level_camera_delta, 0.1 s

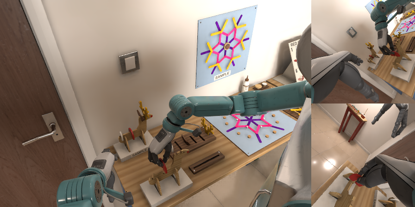R -24 658 526, 5 100 2, -88 5 -47, 2, tips 15 39 124, 22 56 126, 4 56 125. L -166 546 388, -2 97 26, 6 26 -96, 96, tips 15 12 123, 21 -106 124, 4 -106 125. Base. Camera 833, -5 60 80, 100 7 0

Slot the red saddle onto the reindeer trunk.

R500506500500500500498t501509497i499494498m500496498 L500500500 B500500500
